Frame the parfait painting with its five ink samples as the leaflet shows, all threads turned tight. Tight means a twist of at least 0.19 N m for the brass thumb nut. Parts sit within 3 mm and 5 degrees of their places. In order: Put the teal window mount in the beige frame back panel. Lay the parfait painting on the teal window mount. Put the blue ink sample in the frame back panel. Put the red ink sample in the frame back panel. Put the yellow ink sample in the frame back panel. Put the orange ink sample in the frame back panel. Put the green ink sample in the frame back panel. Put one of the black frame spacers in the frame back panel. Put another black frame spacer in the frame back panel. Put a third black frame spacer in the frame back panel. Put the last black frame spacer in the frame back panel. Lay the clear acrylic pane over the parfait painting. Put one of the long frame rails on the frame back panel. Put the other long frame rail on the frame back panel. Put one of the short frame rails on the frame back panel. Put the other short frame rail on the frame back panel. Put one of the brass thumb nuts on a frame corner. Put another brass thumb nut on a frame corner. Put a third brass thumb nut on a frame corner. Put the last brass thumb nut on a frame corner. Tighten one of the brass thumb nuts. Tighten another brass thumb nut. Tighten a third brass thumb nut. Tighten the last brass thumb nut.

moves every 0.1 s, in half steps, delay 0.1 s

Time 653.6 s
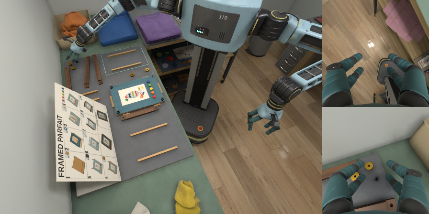C557 R355698475433574501501500600048t519468631i519532631m481532631r481468631e454626507 L606677334495598481404500527056t519536631i519464631m481464631r481536631e675613382

R506542504t500505500i500495500m500495500r500505500e463446457
R506538500t500505500i500495500m500495500r500505500e470466458
R504524500t500505500i500495500m500495500r500505500e481482471
R504512500t500505500i500495500m500495500r500505500
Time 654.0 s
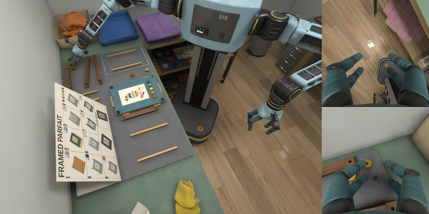C557 R356704476433574501501500600036t519474631i519527631m481526631r481474631e449618500 L606677334495598481404500527056t519536631i519464631m481464631r481536631e675613382

R503504501t500505500i500495500m500495500r500505500
Rt500505500i500495500m500495500r500505500
Rt500505500i500495500m500495500r500505500
R501500502t500505500i500495500m500494500r500505500
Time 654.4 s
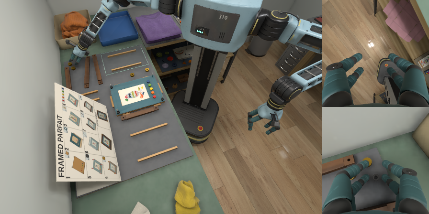C557 R356705475433574501501500600024t519480631i519521631m481521631r481479631e448618499 L606677334495598481404500527056t519536631i519464631m481464631r481536631e675612382

Rt500505500i500495500m500494500r500505500
Rt500505500i500495500m500494500r500506500
Rt500505500i500495500m500494500r500506500
Rt500505500i500495500m500494500r500506500
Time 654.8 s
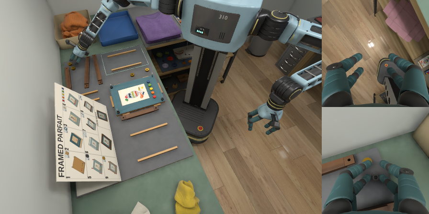C557 R356705475433574501501500600013t519486631i519515631m481515631r481483631e448618499 L606677334495598481404500527056t519536631i519464631m481464631r481536631e675613382

Rt500505500i500495500m500494500r500506500
Rt500505500i500495500m500499499r500501499
Rt500505500i500495500r500501499
R501500502t500504500i500495500m500500499
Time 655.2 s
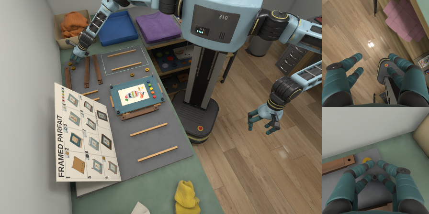C557 R356705475433574501501500600001t519492631i519510631m481513632r481484632e448618499 L606677334495598481404500527056t519536631i519464631m481464631r481536631e675613382

R501488502t500503500i500495500
R503472503t500502498i500497498m500495498r500506498
R510448498500492500500t500503498i500496497m500493498r500507498e526500548
R524432494500482500500
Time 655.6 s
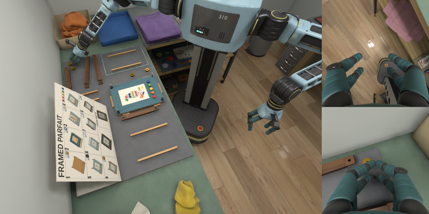C557 R356703475433574501501500600000t519494631i519508631m481513631r481485631e450618503 L606677334495598481404500527056t519536631i519464631m481464631r481536631e675613382

R556424483500454500500i500496498
R587426470498428501500t500502499
R608440464498408501500
R614456461499402503500e575470571
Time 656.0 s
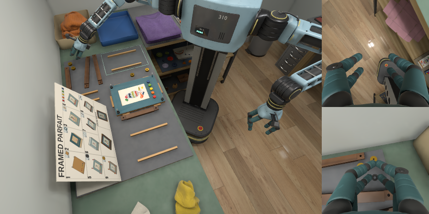C557 R366692472436575483473500596000t519495630i519508630m481513631r481485631e462615519 L606677334495598481404500527056t519536631i519464631m481464631r481536631e675613382

R616474461499400503500e574504558
R620488456498396501500
R627496451497392499500
R632498447495388498500
